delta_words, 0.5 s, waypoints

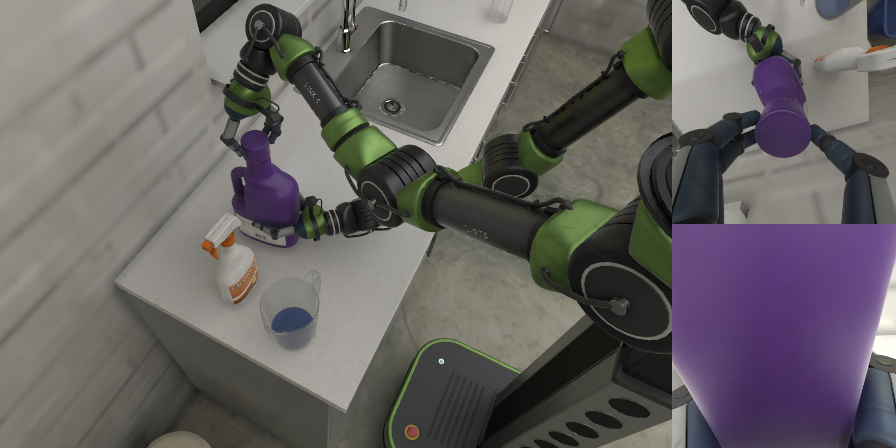R -143 946 682, -93 3 37, 37 0 93, 84, tips 0 -51 144, 12 50 146, -12 50 147. L -149 722 684, -1 100 0, -77 -1 -64, 49, tips 0 33 145, 12 -33 146, -12 -32 146. Camera 1952, 2 83 56, 100 -2 0

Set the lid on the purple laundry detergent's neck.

R right 1 down 2 near 1 tipaway 0 close 15t500529497i500478499m500478499 L down 14 close 15t500478495i500520494m500519495
